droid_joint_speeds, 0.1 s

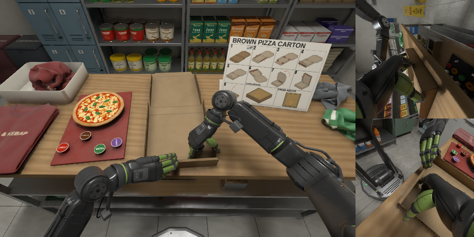R joints 47 25 -51 88 82 -100 -50, 390 -96 31, -23 -22 -95, -29 94 -15, 72, tips 15 -12 122, 12 107 123, 6 43 75, -10 40 66, -21 39 60. L joints -11 22 -17 135 44 -59 -88, 358 70 51, 76 -15 -63, 18 98 -3, 96, tips 16 11 122, 20 -100 126, 1 -109 124, -12 -107 122, -28 -105 102. Torso joints 430. Base. Head 0 49. Camera 97 0 577, 66 0 -75, 0 -100 0

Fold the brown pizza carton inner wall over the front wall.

[-0.08, 0.06, 0.11, 0.08, -0.06, 0.18, 0.22, 0.41, 0.010, 0.001, -0.001, 0.015, 0.000, -0.003, 0.000, 0.000, 0.000, 0.000, 0.000, 0.000, 0.000, 0.000, 0.000, 0.00, 0.00, 0.00, 0.00, 0.00, 0.00, 0.00, 0.11, 0.000, 0.000, 0.000, 0.000, 0.000, 0.000, 0.004, 0.013, 0.002, 0.000, 0.000, 0.000, 0.000, 0.000, 0.000, 0.000, 0.000, 0.000, 0.00, 0.00, 0.00]
